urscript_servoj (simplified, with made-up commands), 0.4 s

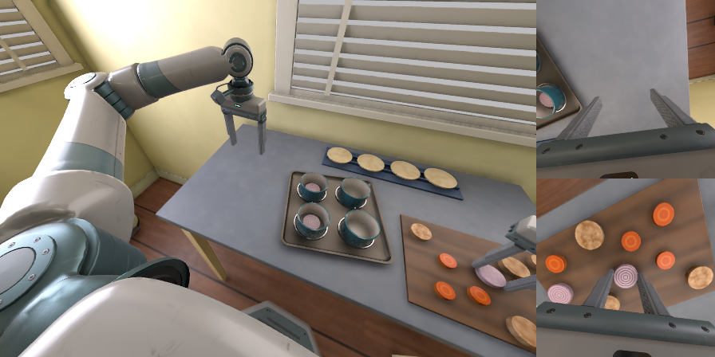R joints 115 69 -121 122 -87 79 -101, 482 -396 30, 0 0 -100, 48 88 0, 50. L joints 94 57 -80 112 97 -101 56, 544 328 127, 0 0 -100, 0 100 0, 103. Torso joints 639. Base. Camera 126 35 503, 61 31 -73, 45 -89 0
right: servoj([2.0018, 1.1980, -2.1145, 2.1237, -1.5150, 1.3741, -1.7673])
right: rq_move(155)
left: servoj([1.6437, 1.0016, -1.4036, 1.9595, 1.6918, -1.7601, 0.9733])
left: rq_move(51)
set_torso([0.639])
set_base([0.000, 0.000, 0.0000])

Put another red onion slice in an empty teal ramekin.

right: servoj([2.0916, 1.1315, -2.0392, 2.1103, -1.3845, 1.4725, -1.7272])
right: rq_move(156)
left: servoj([1.6444, 1.0014, -1.4033, 1.9576, 1.6926, -1.7609, 0.9718])
set_base([0.000, 0.000, -0.0002])
